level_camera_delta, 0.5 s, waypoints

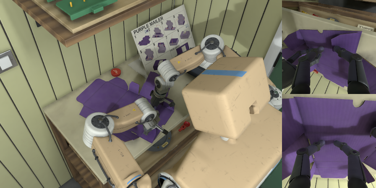R 57 1034 832, -18 98 11, -53 0 -85, 23, tips 0 -19 146, 0 21 146. L 52 1010 723, 9 87 49, -56 45 -70, 26, tips 0 22 146, 0 -21 147. Base. Camera 1053, 0 74 67, 100 0 0

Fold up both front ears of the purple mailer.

R502508501499500500524t500483503i500507502 L497460497500500500499t500500500i500500500 B500500500
